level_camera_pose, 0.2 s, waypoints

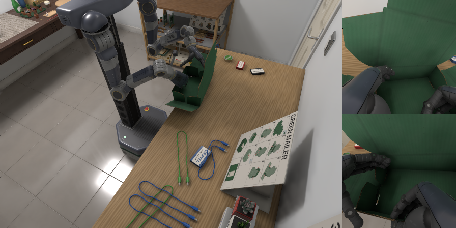R 29 786 924, 3 66 75, 86 37 -36, 1, tips 14 34 123, 22 45 122, 3 56 126, -12 59 121, -28 59 109. L 92 760 951, -37 65 -67, -91 -12 39, 96, tips 14 28 114, 21 -121 115, 4 -122 116, -12 -121 112, -28 -118 91. Base. Camera 848, -4 77 63, 100 5 0
R507696481503566575586537464001t500500500i500500500m500500500r500500500l500500500 L523690488463565433409488539096t500500500i500500500m500500500r500500500l500500500 B500500500

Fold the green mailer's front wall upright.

R507697481502565576585538465000t504523491i499495497m501487493r500498499l500497499 L523692488465564432408491539096t501502499i500499499m500499498r492495496l509501500
